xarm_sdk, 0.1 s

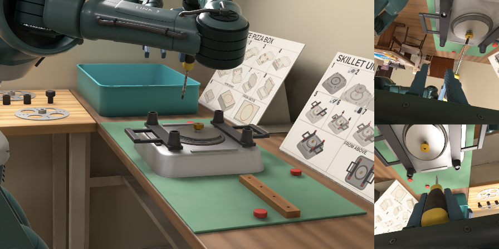R 436 -70 1059, 19 48 -86, -98 19 -10, 29. L 414 67 1047, -28 -77 -58, 94 -34 0, 31. Base. Camera -233 -1226 1241, 49 84 -25, 87 -49 6
right.set_servo_cartesian([436.2, -70.1, 1059.2, -173.2, 30.3, -97.8])
right.set_gripper_position(222)
left.set_servo_cartesian([413.8, 66.7, 1046.9, 179.8, 54.5, 69.8])
left.set_gripper_position(237)
base.move(0.0, 0.0, 0.0)

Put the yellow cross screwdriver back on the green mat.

right.set_servo_cartesian([428.1, -62.2, 1058.0, -163.0, 29.5, -78.9])
right.set_gripper_position(1)
left.set_servo_cartesian([413.7, 66.8, 1046.9, 179.7, 54.5, 69.8])
